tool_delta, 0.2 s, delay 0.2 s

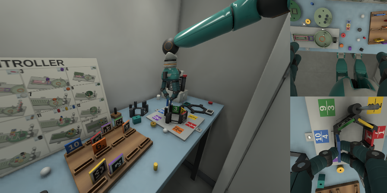R 124 182 457, 5 100 -7, 67 -9 -74, 0, tips 0 -8 144, 12 8 146, -12 8 146. L -312 -35 40, 0 100 0, 74 0 67, 126, tips 0 75 145, 12 -74 147, -12 -74 147. Base. Head -42 21. Camera 287, 0 36 93, 100 0 0

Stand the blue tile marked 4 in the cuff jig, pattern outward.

R498500507503504500500t500530480i500475486m500475486 L500500500 B500500500
